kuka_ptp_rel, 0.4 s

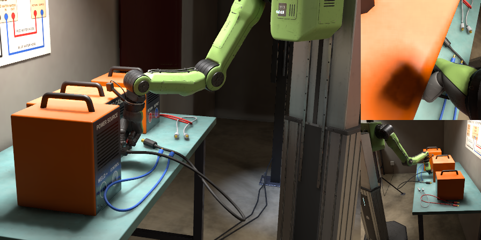R joints 23 10 74 -93 149, 563 -286 60, 58 14 -80, -68 -46 -57, 20, tips 6 30 123, 25 65 126, 6 65 126, -10 43 55. Torso joints 882. Base. Camera 1429 1020 588, -63 -73 -27, -76 65 1

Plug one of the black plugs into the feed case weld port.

PTP_REL {A1 0.12, A2 -0.02, A3 -0.63, A4 0.42, A5 -0.02}
GRIP(3.7)
SET_base({forward -0.1, left 0.0, turn_left 0.07})
